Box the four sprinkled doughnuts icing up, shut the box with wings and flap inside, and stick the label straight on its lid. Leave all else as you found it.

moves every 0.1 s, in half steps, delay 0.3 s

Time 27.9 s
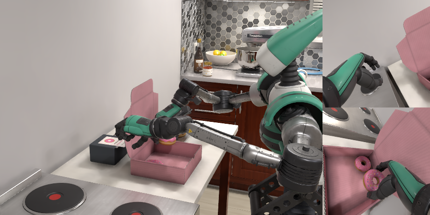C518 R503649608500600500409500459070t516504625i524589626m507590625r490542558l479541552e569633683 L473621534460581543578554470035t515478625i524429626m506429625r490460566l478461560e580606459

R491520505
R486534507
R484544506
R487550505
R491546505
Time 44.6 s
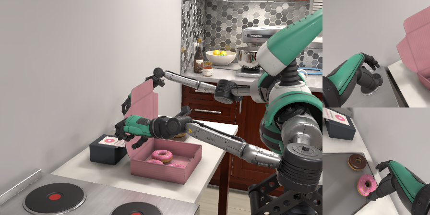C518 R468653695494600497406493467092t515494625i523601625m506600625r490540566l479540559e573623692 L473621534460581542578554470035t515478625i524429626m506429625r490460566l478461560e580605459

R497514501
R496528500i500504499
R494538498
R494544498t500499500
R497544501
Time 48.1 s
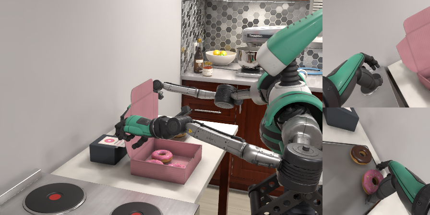C518 R466668695493600498406493467096t515488623i523605624m506606625r490540566l479540559e573629689 L473621534460581543578554470035t515478625i524429626m506429625r490460566l478461560e580605459

Ri500498500m500499500
Rt500508501i500496500m500499500r500500499
Rt500511501i500495501m500496500r500500497l500500497
Rt500509501i500496501m500497500
Ri500495501r500500497
Rt500506500r500500497l500500498
Rl500501498
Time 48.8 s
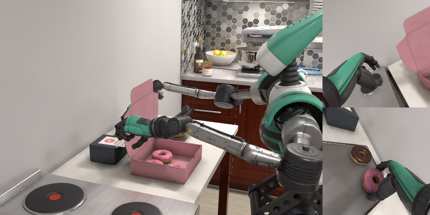C518 R466668695493600498406493467080t515500624i523595625m506595625r490540564l479540558e573629689 L473621534460581543578554470035t515478625i524429626m506429625r490460566l478461560e580605459

R500496500m500497500r500501498
R500486500t501506500i500495500l500501498
R500466500t501507501i500494500m500496500r499501498
R503438499i500495500
R509422493r500501498
R529422473m500498500r500501499e524480530
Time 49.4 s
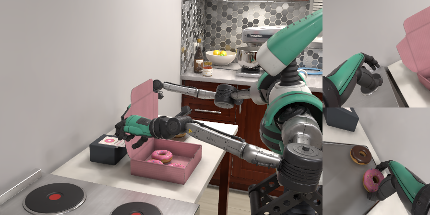C518 R466666695493600498406493467077t515501624i524593625m506594625r490541560l478541554e573628690 L473621535460581543578554470035t515478625i524429626m506429625r490460566l478461560e580605459

R549436451500498500500
R568464433
R576486424500496500500
R580498421
R580498421
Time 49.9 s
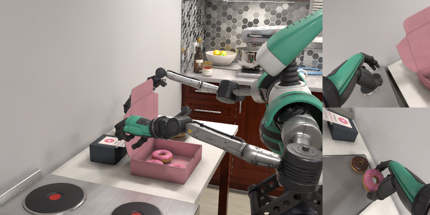C518 R473649688493600498406492467076t515502625i524593625m506593625r490542558l478541553e581625697 L473621534460581543578554470035t515478625i524429626m506429625r490460566l478461560e580606459

R580500419499498497500
R580500419499496497500
R580498419
R579498418499496497500
R577498418e531486513
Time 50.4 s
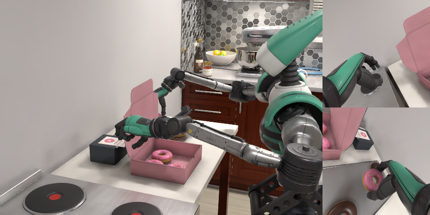C518 R493648667492600499407492465075t515503625i524592625m506593625r490542558l478541553e596626704 L473621534460581543578554470035t515478625i524429626m506429625r490460566l478461560e580606459

R573500416498496499500
R562500407
R548502399499496497500
R531502393
R519502391
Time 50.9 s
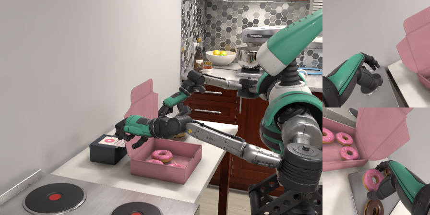C518 R512648646492600498408492463074t515503625i524592625m506593625r490542558l478541553e602624707 L473620534460581543578554470035t515478625i524429626m506429625r490460566l478461560e580605459

R511502387498496499500
R511502389
R508502399t500506500i499496501m500497500
R508502414500498500500
R505502439
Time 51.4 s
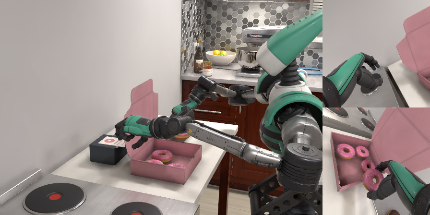C518 R519648616494600497409493460074t516504625i524592625m506592625r490542558l478541553e584633696 L473621534460581542578554470035t515478625i524429626m506429625r490460566l478461560e580605459

R505502463
R503500484
hold
hold
hold
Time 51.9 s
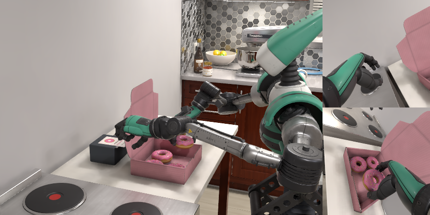C518 R520649602494600497409493459073t515504625i523592626m506592625r490542558l478541553e574637686 L473621534460581543578554470035t515478625i524429626m506429625r490460566l478461560e580605459

hold
R500508500
R499520502
R499540502
R498554504e521514511
R499558502
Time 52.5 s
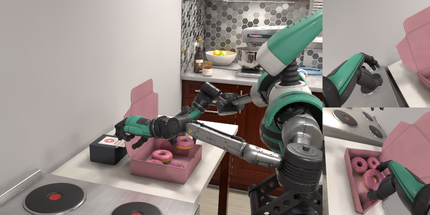C518 R520652602494600497409493459072t515504625i523591626m506591625r490542558l478541553e575637686 L473621534460581543578554470035t515478625i524429626m506429625r490460566l478461560e580605459

R499550502
R500542500
R502536501
R502526501
R500516500
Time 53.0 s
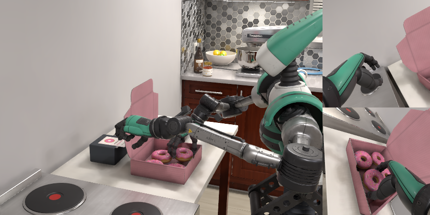C518 R520665602494600497409493459072t515504625i523591626m506591625r490542558l478541553e580641688 L473620534460581543578554470035t515478625i524429626m506429625r490460566l478461560e580606459

hold
R500502500
hold
hold
Rt500503500i500498500m500499500 Lt500497500i500502500m500501500
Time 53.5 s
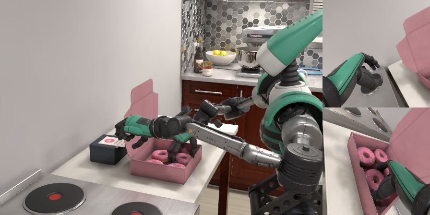C518 R520668602494600497409493459072t515505625i523591626m506591625r490542558l478541553e581643688 L473621534460581543578554470034t515478625i524429626m506429625r490460566l478461560e580606459

Rt500499500i500499500m500499500 Lt501489498i499506499m500505499r500499498l501499498
Ri500501500m500501500 Lt500497499i500502499m500502499r500499500l501500500
Rt500498500i500502500m500502500 Lt501489497i499506498m500506498r500499499l500500499
Rt500498500i500503500m500503500 Lt499504501i500499501m500500501r500500501l500500501
R500498500t500497500i500503500m500504500
Rt500493500i500507500m500506500r500500502l500500502
Rt500493500r500500503
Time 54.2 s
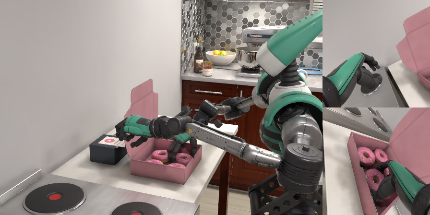C518 R520668602494600497409493459076t515502625i523593626m506593625r490542558l478541553e581643688 L473621534460581543578554470020t516469623i523434624m506434624r490459565l479461559e580606459

Ri500503500r500500504l501498503
Rr500500503l501498503
hold
Rr500500502l500499502
R500492500r500500502l500500502 L499496502
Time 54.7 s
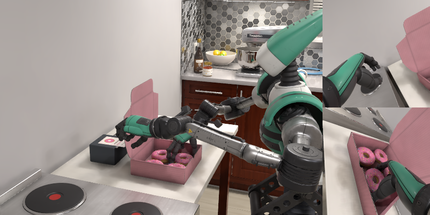C518 R520668602494600497409493459090t515494625i523599626m506599625r490542562l479539557e581643688 L473621534460581543578554470028t515475624i523432626m506432626r490460566l479461560e580606459

R500482500 L498492506
R500460500r500499501 L494482513500498500500
R503436499r500499501l500500501 L491472522
R502418510498500499500 L486458533500496500500
R504414530492504499500r500499501 L480446541500496500500
R505424559485508500500e534464547 L478440547500494500500e438512528
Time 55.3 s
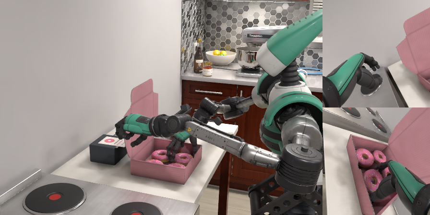C518 R520663602494600497409493459090t515494625i523599626m506599625r490541565l479539559e579641688 L472618536460581542579554471028t515475624i523432626m506432626r490460566l479461560e577607460

R508444588476514501500 L478436551500494500500
R511458607470516500500 L479434554500494500500
R513466612468518497500 L479438554502494501500
R509464611470518498500 L480442557502494501500
R503464606470518500500 L480446561500494500500
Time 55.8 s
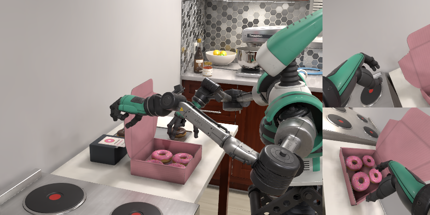C518 R522643618493598482406487469090t515494625i523599626m506599625r490540566l478539560e592632700 L466603549458581540580554474028t515475624i523432626m506432626r490460566l479461560e561610468

R486464598468518499500 L482452566500494500500
R470464590466518498500 L484458572499494502500
R449464578465518500500 L485466576499494502500
R430468566467518501500e486512498 L488472580500494500500
R416472553468518499500e453556493 L491478581500494500500e460478563
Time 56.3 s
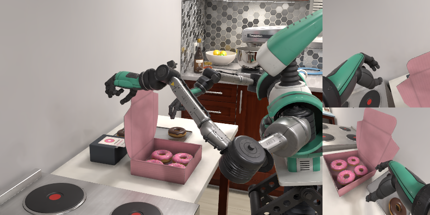C518 R521635641489591459402482487090t515494625i523599626m506599625r490540566l478539560e620612711 L461590563457581539581554478028t515475624i523432626m506432626r490460566l479461560e545608482

R406472542468518499500 L493482582500494500500e464478563
R401474534468518499500 L493484582502494501500e468478565
R399476528470518500500 L495486583502494501500
R397476528471518501500 L496486581
R398476530470520500500 L496486581499496502500
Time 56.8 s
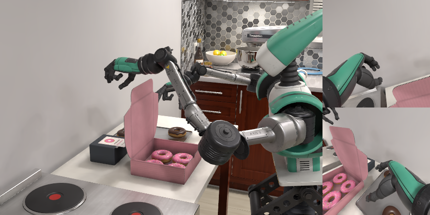C518 R501626655481575437402482508090t515494625i523599626m506599625r490540566l478539560e608624708 L459584584455582536582553482028t515475624i523432626m506432626r490460566l479461560e534603499

R403478528472518499500 L494488574499494502500
R411480525474516500500 L497488564
R429482519478514499500 L498492545
R451488512487512501500 L499494528500498500500
R473492506493508501500 L501496513
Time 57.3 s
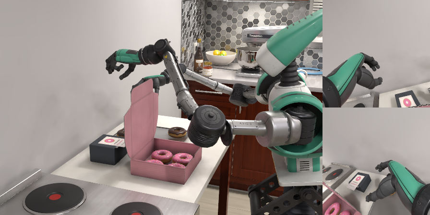C518 R472619663471555422405488527090t515494625i523599626m506599625r490540566l478539560e587631699 L457581605453581534583554486028t515475624i523432626m506432626r490460566l479461560e529599517

hold
R498498499
hold
L500500500
hold
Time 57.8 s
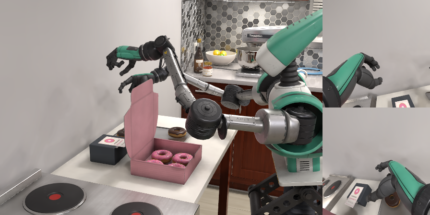C518 R465617664466549420406490533090t515494625i523599626m506599625r490540566l478539560e582631696 L457580609453581534583554486028t515475624i523432626m506432626r490460566l479461560e529597521

hold
B496505496
B490514488
R503496497 B483525479
B477533473
B473539468
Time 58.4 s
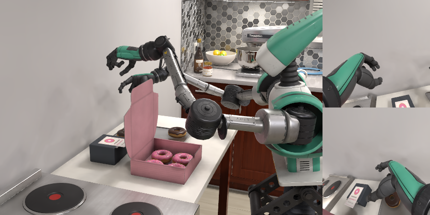C518 R466618665465549420407490534090t515494625i523599626m506599625r490540566l478539560e585631694 L457581610453582534583554485028t515475624i523432626m506432626r490460566l479461560e529598520

B471543464
B471543463
B472540466
B476534471
B481527477
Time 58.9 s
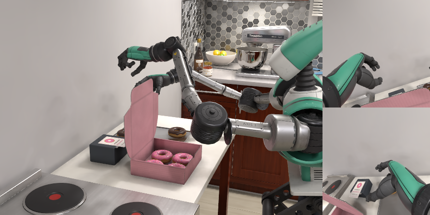C518 R485617660457549424411489544090t515494625i523599626m506599625r490540566l478539560e608631676 L471580606457581539581554477028t515475624i523432626m506432626r490460566l479461560e532597509

B488517485
hold
hold
hold
hold
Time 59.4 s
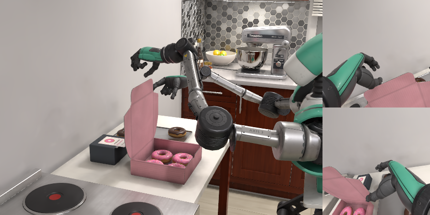C518 R500617655451550428415489551090t515494625i523599626m506599625r490540566l478539560e620631663 L481580602460581543579554470028t515475624i523432626m506432626r490460566l479461560e533597502

hold
L502496494
hold
hold
hold
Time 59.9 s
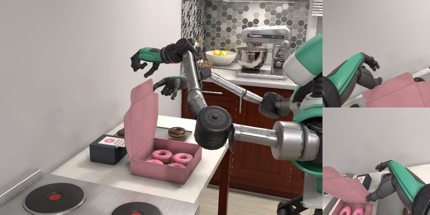C518 R499617655451549428415490551090t515494625i523599626m506599625r490540566l478539560e620631663 L480580603460581543579554470028t515475624i523432626m506432626r490460566l479461560e533597502

hold
L504514502t500498500i500503500m500502500
L505534504t500494500i500507500m500505500
L504556506500502500500m500506500
L500562504t500495500i500507500m500506500
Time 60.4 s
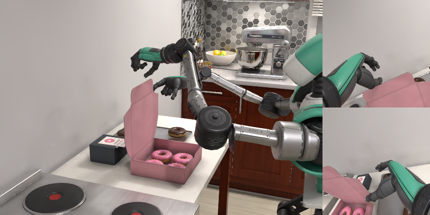C518 R499617656451549428415490551090t515494625i523599626m506599625r490540566l478539560e620631663 L480580603460581543579554470028t515475624i523432626m506432626r490460566l479461560e533598502

L501556503t500496500i500507500m500506500
L502538501t500495500i500507500m500506500
L501520498t500495500i500507500m500506500
Lt500495500i500507499m500506500
Lt500495500m500506500
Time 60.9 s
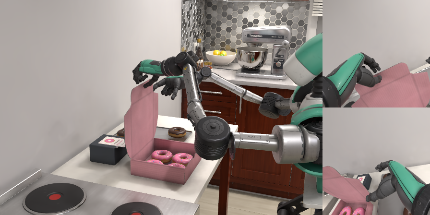C518 R499617656451549428415490551090t515494625i523599626m506599625r490540566l478539560e620631663 L481593604461581543578554470012t515468625i523442626m506441626r490460566l479461560e533606500

Lt500497499m500501499
Lt501491497i499506498m500502498r500500498l500500498
L502500501t501486495i498508497m500503497r500500497
L505500498501500503500t501485494i498509496m500504497l501500497
L512500497502500505500t501485495i497509497m500505498r500500497
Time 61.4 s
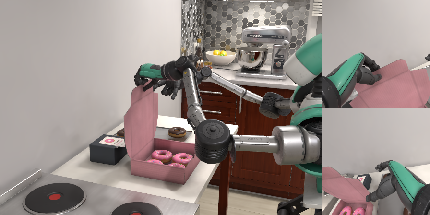C518 R499617656451549428415490551090t515494625i523599626m506599625r490540566l478539560e620631663 L481595604461581543579554470002t515464625i524447626m506448625r490460565l479461559e533606500

L524502491503500508500r500500497l501499498
L534504486505500513500l501500498e500510470
L539506484507500518500i498509496r500500497l500500498
L542510483508500523500
L538516483510500528500r500499497l500500498
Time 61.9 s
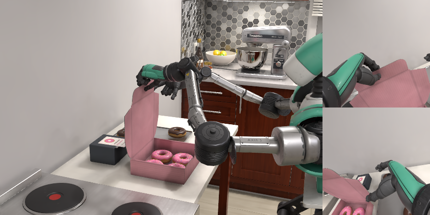C518 R499617656451549428415490551090t515494625i523599626m506599625r490540566l478539560e620631663 L484595603458579544576557471000t515462624i524448626m506449624r490460561l479460556e533608496

L532520487514500534500
L524524491515500537500r500499498l500499498
L516528494512500538500
L508532497512500538500e511542479
L500536500512500538500t501488496i497510497m499505497r499499499l500499499
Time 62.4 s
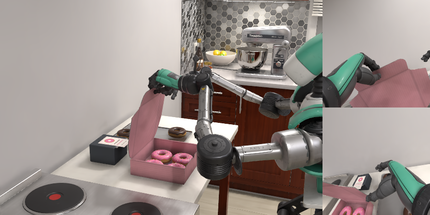C518 R499617656451549428415490551090t515494625i523599626m506599625r490540566l478539560e620631663 L494598599438559552557579479000t516461624i524447626m506449624r490459558l479460553e534617487

L497538501515500537500
L493540501515500537500t501490496i497511496m499507496l500499499
L489540504515498537500
L487538505512498538500e512536507
L484538506511500535500i498508497r500499499e508526512
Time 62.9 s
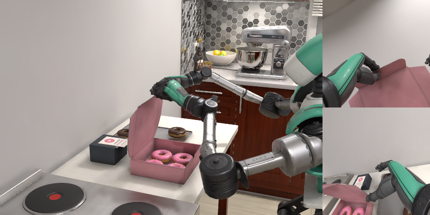C518 R499617656451549428415490551090t515494625i523599626m506599625r490540566l478539560e620631663 L495603599425532557531594488000t516460624i524447626m506447625r490458556l478459551e537628484

L482534506511500531500e506520516
L485528504508500523500
L489518504504500515500
L492512503
hold
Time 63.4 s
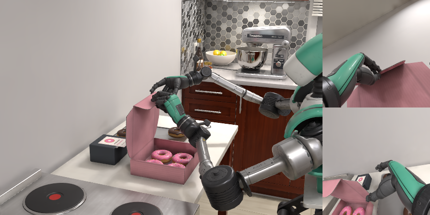C518 R499617656451549428415490551090t515494625i523599626m506599625r490540566l478539560e620631663 L492609600419500559500600500000t515462624i524449626m506448624r490457556l478458551e539635487

L496508500500500500500
hold
hold
hold
Rt500502500i501499499m500497500 L497504501496500494500t501490497i498505498m500505498
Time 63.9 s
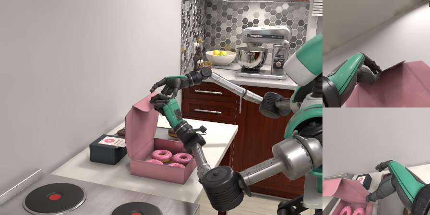C518 R499617656451549428415490551090t515494625i523599626m506599625r490540566l478539560e620631663 L492610600419495559496600502000t515462624i524449626m506447624r490457556l478458551e540636487

Rt500508500i501493499m500491500 L499500502494498489500t500497499i499502499m500502499
R498500499t500511500i500490500m500488500 L504492502493498482500t500501500i500499500m500499500
Rt500511500i500488500m500488500 L506482501490498474500t500501500i500499500
R499498497t500510500i500487500m500488500 L507470499488498467500t500502500i500498500m500498500
Rt500510500i500489500m500488500 L510462498487498464500t500502500i500498500m500498500e488468493
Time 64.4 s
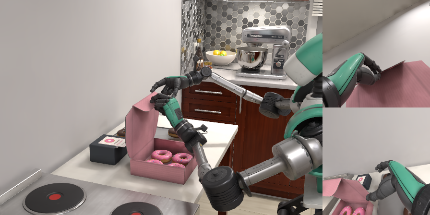C518 R499617655451549428415490551076t515501625i524593625m506591625r490540566l478539560e620631663 L492610600419502559502600499000t515463624i524448626m506447624r490457556l478458551e540635487

R500498496t500510500i500488500m500488500 L515458496486500461500t500506500i500493500m500494500r500501501l500501501e485458496
R500500496t500510500i500489500m500493500 L518456493486500461500t500511500i500486500m500488501r500501502e484454497
R498500495t500509500i500495500m500495500 L520454489486500461500t500512500i499485500m500486501r500500505l501502505
R498500495t500499500m500499500 L520456483489502460500t500508500i500489499r500501504l501501503
R498498495t500503499i500497499m500495499r500501499l501500499 L504464469495506461500r500501507l500500504
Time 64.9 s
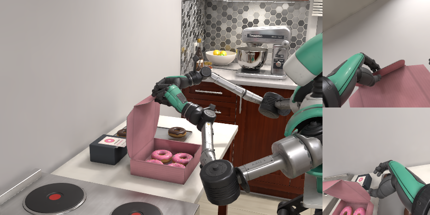C518 R499617655451549428415490551043t515516625i524574626m506574625r490540566l478539560e620631663 L495602599424533556533594488013t515469624i524440626m506440625r490458557l478459552e537628485

R499498493t500502500i500498500m500498500r500501500l501500500 L483476454501506461500l500501504
R497498492i500499500m500499500 L462486440509508463500r500501505e509480443
R495498491t500507499i500498500m500499500r500500498l500501498 L452494434514508462500r500500502l501501503e515486435
R497498492t500501500i500499500m500500501r500499500l500501500 L447498431516508463500r500500501e519488430
R497498492t500501500l500500501 L448500434518510464500
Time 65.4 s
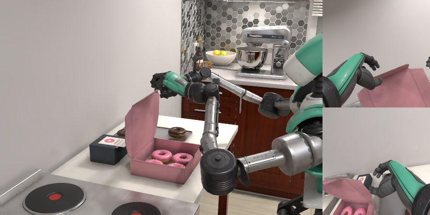C518 R498617653451549428415490551034t515521625i524571625m506570625r490541566l479539559e619631663 L495595590442558558561578484032t515477624i524430625m506430625r490459565l478461558e536619479

R498500495i500501500m500501500l500500501 L449502437517510466500
R498498495r500500501 L450508439515510465500
R498500495 L450518444516508463500
R499498493 L452526449516508463500
R498498495 L454536456517508466500
